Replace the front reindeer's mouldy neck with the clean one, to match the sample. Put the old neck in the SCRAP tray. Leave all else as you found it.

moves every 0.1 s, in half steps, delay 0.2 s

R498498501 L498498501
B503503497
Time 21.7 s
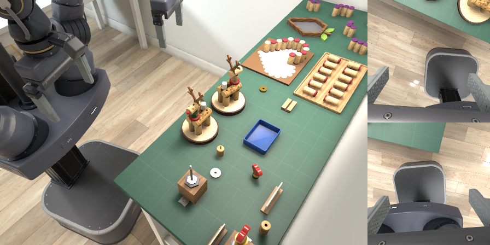C550 R431599350500600500461500408110e355537332 L481611424500600500461500408110e418539468

B511512488
B522523476
B531532467
B538538461
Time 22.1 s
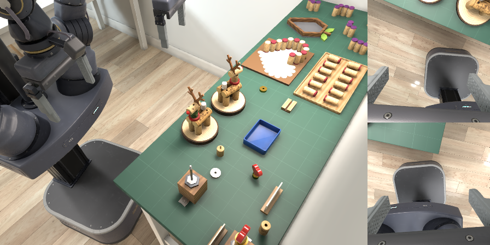C550 R434598350500600500458500409110e358537334 L487610422500600500458500409110e426539468

B540540458
B539539459
B533534465
B525526472
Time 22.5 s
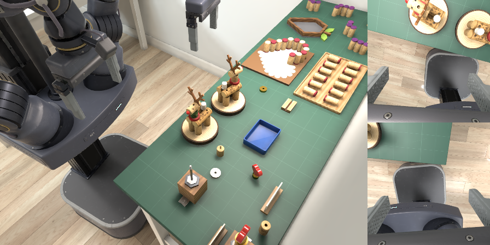C550 R449599350500600500448500415110e371537343 L511611415500600500448500415110e454539468

B514515484
L491496499
hold
hold
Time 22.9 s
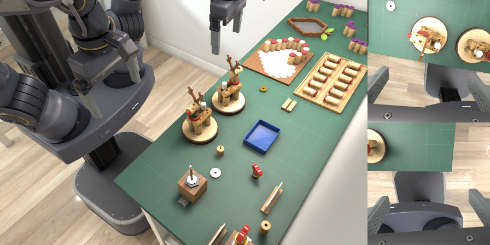C550 R455598349500600500443500418110e376537347 L520611411500600500443500418110e467539468

hold
hold
R498500501
hold
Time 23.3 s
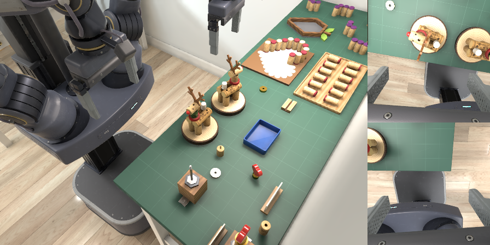C550 R455598349500600500443500418110e376537347 L519611411500600500443500418110e466539467

hold
hold
R511506509500486500494 L505498509500500500460
R525512519500472500484 L509498516500500500460
R539520530500458500500 L506500513500500500460
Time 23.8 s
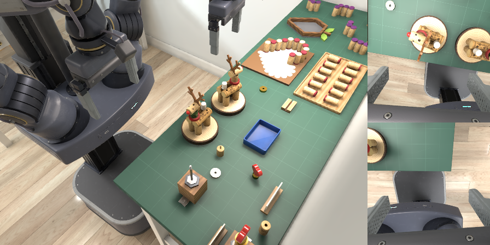C550 R455599349500600500444500417110e378537347 L520611411500600500443500418110e467539467

R549526535500446500472 L500500506500500500460
R556530539500438500500 L498498501500500500460
R557528541499436498484 L498498501500500500460
R557528541499436498500
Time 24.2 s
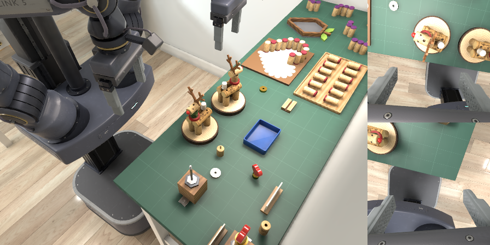C550 R465604355499600500475500403082e389538346 L521611413500600500443500418071e466539468

R554528540500438500488
R557530541500438500500
R557530541501436497489
R556530539501436497500
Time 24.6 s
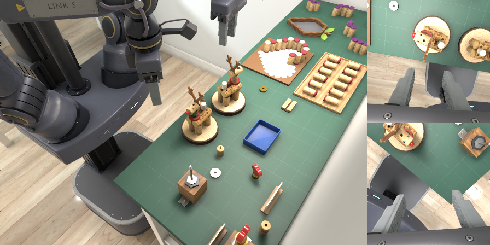C550 R477610364499600500523500403059e404542346 L521611413500600500443500418038e466539468

R556528539500438500492
R549526535500446500500
R538524528499456498500
R522524516499472498500
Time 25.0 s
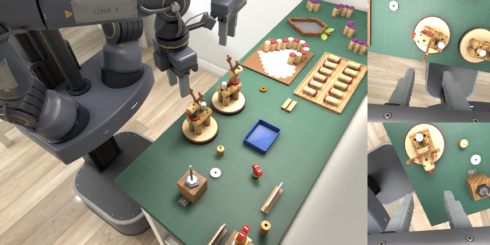C550 R490616372499600500563500423040e418547347 L521611413500600500443500418038e466539468

R506522506
R499514503502498499500
R497504499
hold
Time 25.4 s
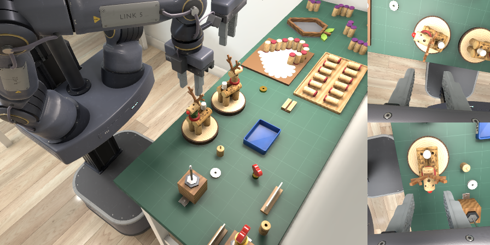C550 R494622376500600500576500435040e422549347 L521611413500600500443500418038e466539468

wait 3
R496498501 L496498499
R496496501
hold
hold
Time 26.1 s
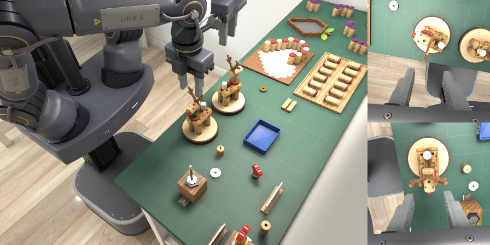C550 R494622375500600500576500435040e422549347 L521611413500600500443500418038e466539468

hold
R497516499
R497532499500502500500
R499542498
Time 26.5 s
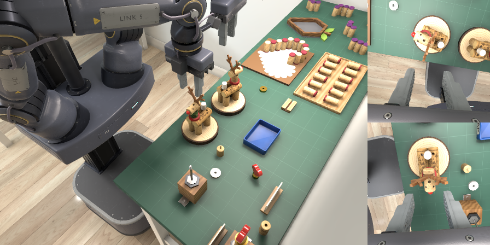C550 R494623375500600500576500435040e423550347 L521611413500600500443500418038e466539468

R497544499
R497544499
R498542501
R498536501
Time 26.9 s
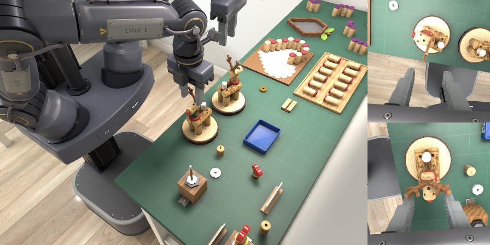C550 R494632375500600500575500434040e425551346 L521611413500600500443500418038e466539468

R496530501
R497522499
R497518499
R497510499
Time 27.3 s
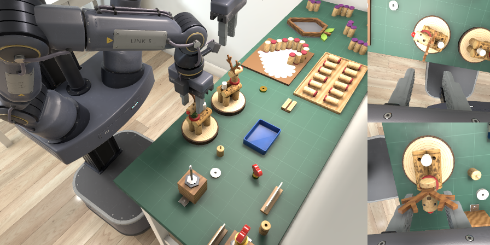C550 R494639375500600500575500434040e427553346 L521611413500600500443500418038e466539468

hold
R498500501
R498500501499500498460
hold
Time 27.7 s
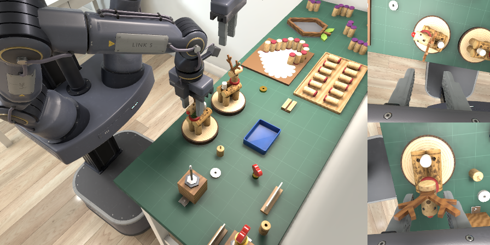C550 R494641375500600500575500434040e427553346 L521611413500600500443500418038e466539468

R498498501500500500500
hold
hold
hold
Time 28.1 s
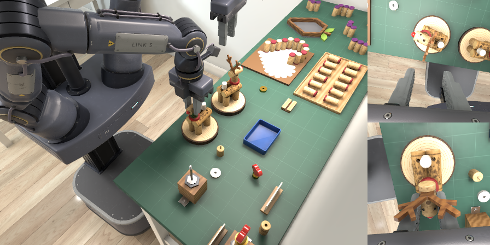C550 R494641375500600500575500434021e427553346 L521611413500600500443500418038e466539468

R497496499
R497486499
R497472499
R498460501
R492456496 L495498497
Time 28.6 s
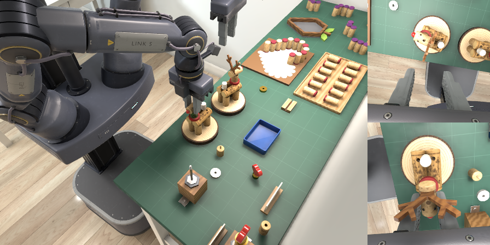C550 R494638375500600500575500434021e426553346 L521611413500600500443500418038e466539468

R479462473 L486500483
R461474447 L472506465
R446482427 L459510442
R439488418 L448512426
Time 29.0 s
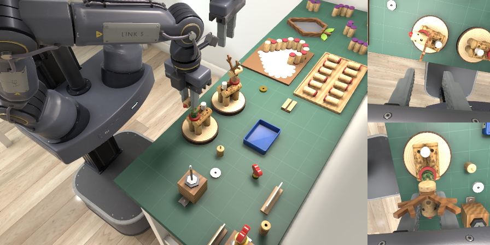C550 R492631372500600500575500434021e423550345 L519611411499600500443500418038e466539468

R437492413 L441514418
R437492413 L441518418
R441492418 L444528421
R445492423 L447540424
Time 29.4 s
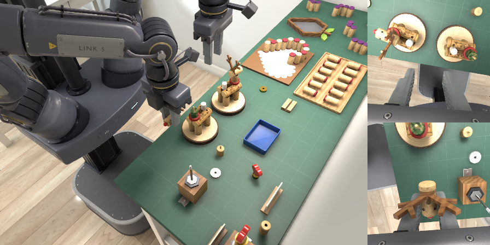C550 R478629352500600501575500434021e404545337 L507615393500600501443500418038e469539460

R457496442 L455554436
R469496459 L463562447
R484496482 L475554466
R494498495 L483542478
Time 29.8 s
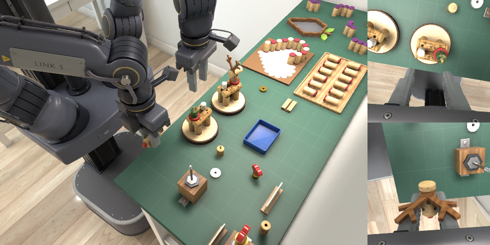C550 R468628339500600500575500434021e394543335 L497626379500600501443500418038e472541448

L491534490
L496526499
L499514503
hold
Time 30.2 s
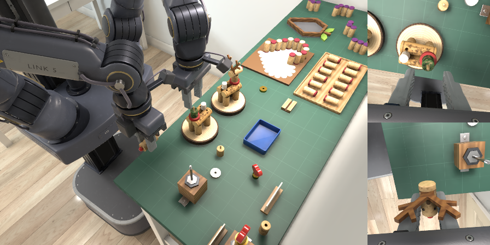C550 R468628338500600500575500434021e393543335 L495634376500600500443500418038e474542444

hold
hold
hold
hold
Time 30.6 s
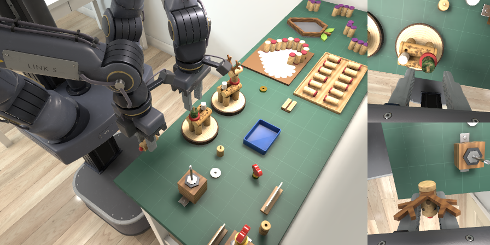C550 R468628338500600500575500434021e393543335 L495634376500600500443500418038e474543444

R501498502 L501498502
hold
hold
hold
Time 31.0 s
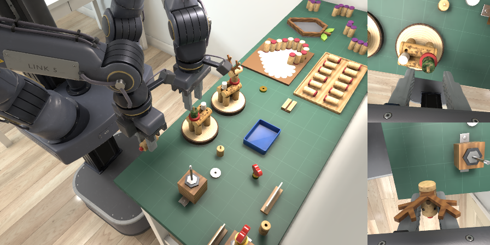C550 R468628338500600500575500434021e393543335 L495634376500600500443500418038e474543444

L497518503
L497538503
L499542503
L498538501
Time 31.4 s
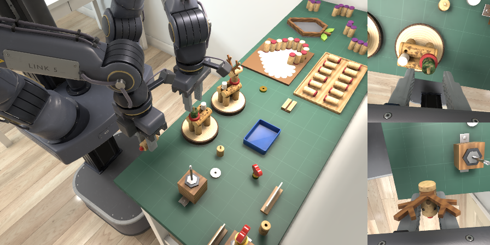C550 R468628338500600500575500434021e394543335 L495637376500600500443500418038e474543444

L498532501
L498524501
L499512503
L499504503
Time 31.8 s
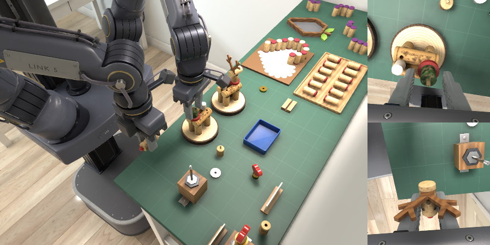C550 R468628338500600500575500434021e394543335 L495645376500600500443500418038e476544440

hold
L499498503499500498461
hold
L498498501
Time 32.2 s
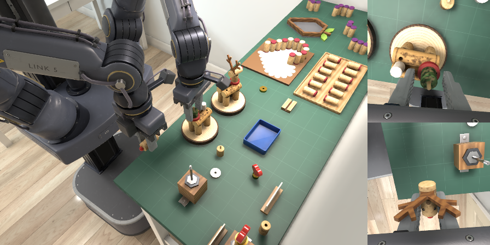C550 R468628338500600500575500434021e394543335 L495646376500600500443500418038e477545440

hold
hold
hold
hold
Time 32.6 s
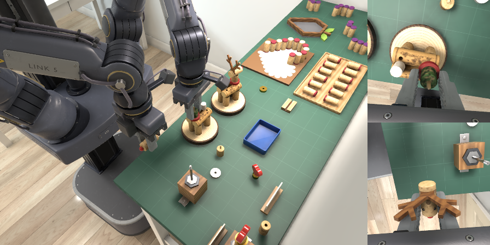C550 R468628338500600500575500434021e394543335 L495646376500600500443500418021e477545440

hold
hold
L499488503
L501474502
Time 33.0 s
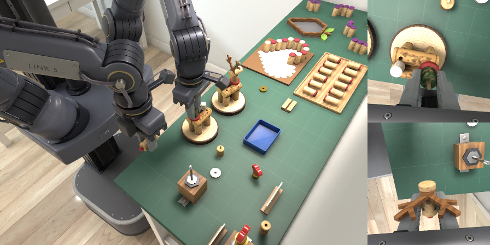C550 R468628338500600500575500434021e394543335 L495646376500600500443500418021e477545440

L502460499
L510456499
L541470496
L572492490
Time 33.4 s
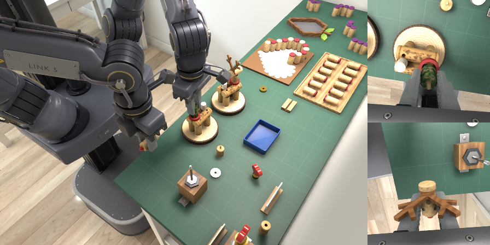C550 R468628338500600500575500434021e394543335 L496639376500600500443500418021e475543442

L595504487
L600506486500500500500
L601506488
L603506487
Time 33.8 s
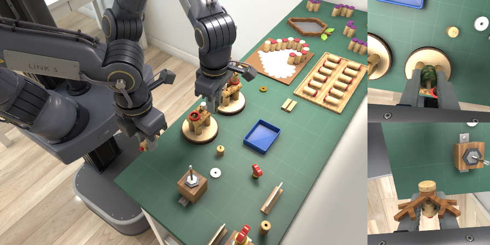C550 R468628338500600500575500434021e394543335 L514638373500600500443500418021e482549438

L600508486
L596514487
L584536488
L567562492
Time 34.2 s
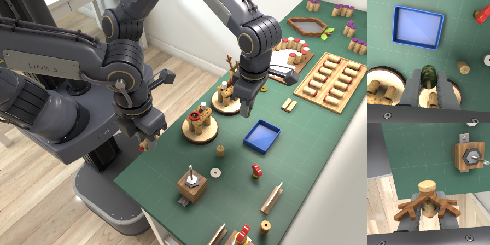C550 R468628338500600500575500434021e393543335 L534640370499600500443500418021e490556432

L536582495
L514588498
L500574500
L498556501
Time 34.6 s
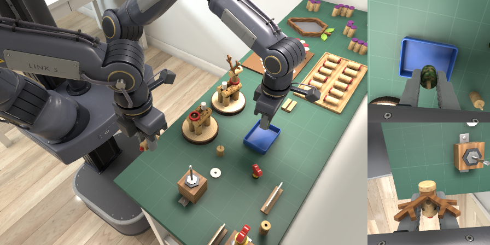C550 R468628338500600500575500434021e393543335 L546657368500600500443500418021e499570424

L498536501
L498526501
hold
L499502503
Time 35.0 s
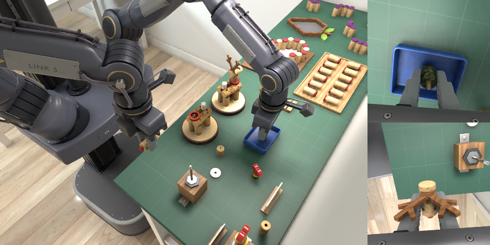C550 R468628338500600500575500434021e393543335 L546666368500600500443500418021e501573423

hold
hold
L498498501500500500512
hold
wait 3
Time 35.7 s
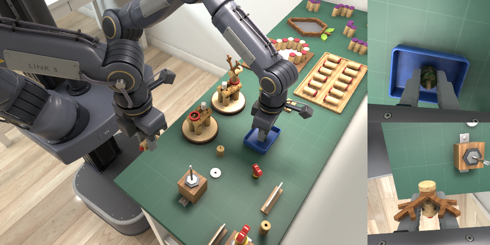C550 R468628338500600500575500434021e393543335 L546667368500600500443500418021e501573423

hold
L498496501
L498480501
L498458501
L498434501
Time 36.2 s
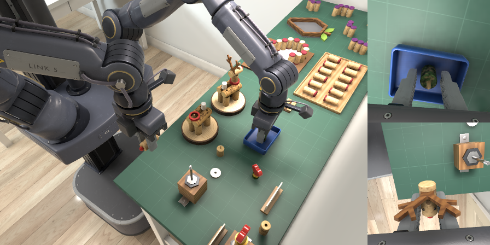C550 R468628338500600500575500434021e393543335 L546666368500600500443500418033e501573423

L491422499500500500503
L465434490
L437454478500500500505e475466506
L416478472
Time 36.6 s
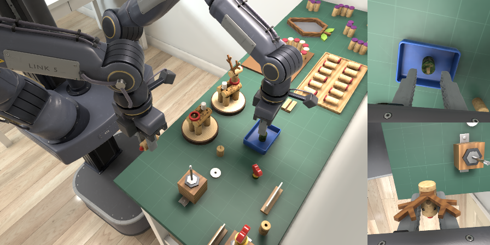C550 R468628338500600500575500434021e393543335 L545653368500600500443500418033e497566425

L411494471500500500508
L408498468
L406500468
L425506475
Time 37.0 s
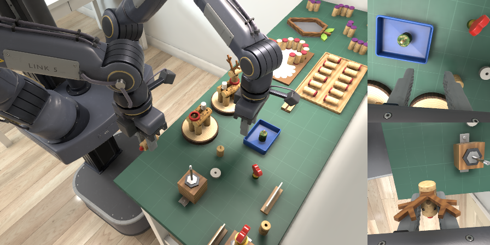C550 R468628338500600500575500434021e394543335 L527649362500600500443500418041e490559424

L445516484
L470522492
L489524497
L498514501
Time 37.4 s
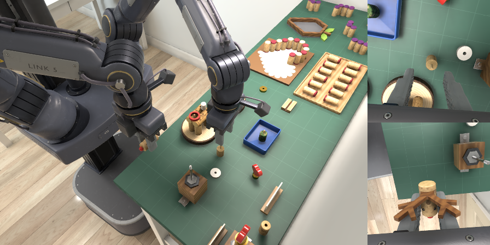C550 R468628338500600500575500434021e394543335 L513651357500600500443500418041e486558422

hold
hold
hold
L501514502
L501532504
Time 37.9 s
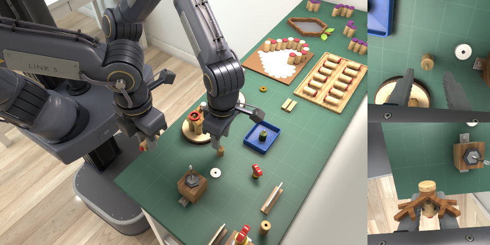C550 R468628338500600500575500434021e394543335 L512654357500600500443500418041e486558421

L501542504
L501542504
L499534503
L499528503
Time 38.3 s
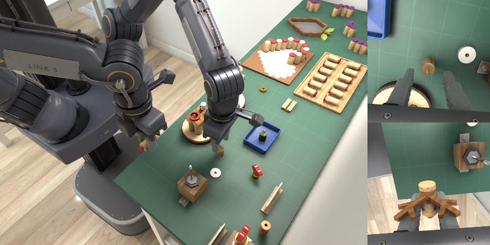C550 R468628338500600500575500434021e394543335 L513661357500600500443500418041e488561419

L499522503
L499520503
hold
hold
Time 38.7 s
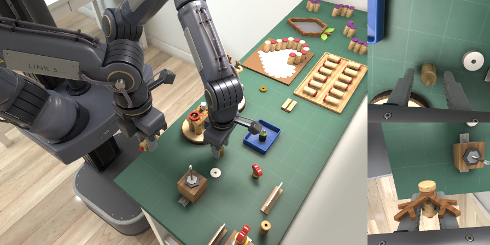C550 R468628338500600500575500434021e394543335 L513666357500600500443500418041e489563417

hold
L498498501500500500460
hold
hold
hold
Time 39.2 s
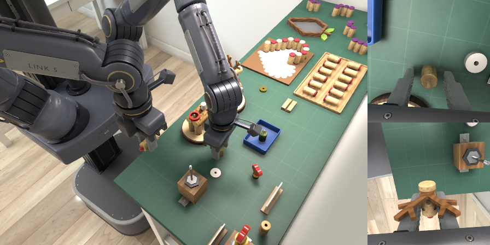C550 R468628338500600500575500434021e394543335 L513668357500600500443500418041e489564417

hold
hold
hold
hold
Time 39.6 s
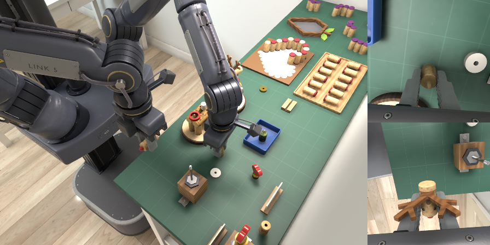C550 R468628338500600500575500434021e394543335 L513668357500600500443500418020e489564417

L500488500
L500470500
L499446503
L497426505
L490410509
L479410521
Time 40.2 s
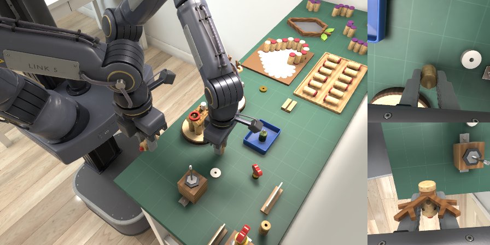C550 R468628338500600500575500434021e394543335 L513660357500600500443500418020e487559420

L467416535
L455432550
L444442557
L443452560
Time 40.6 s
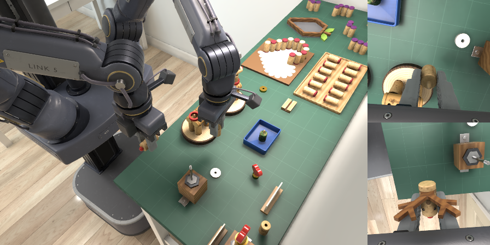C550 R468628338500600500575500434021e394543335 L508642362500600500443500418020e480549431

L450462553
L461476542
L477494526
L489512512
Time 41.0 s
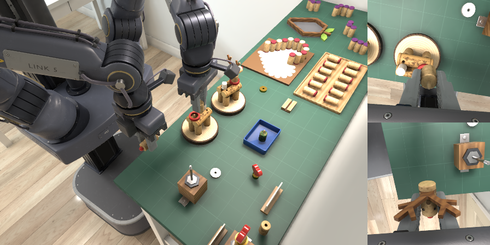C550 R468628338500600500575500434021e394543335 L497632374500600500443500418020e473542443

L497516503
L499510503
L499502503
hold
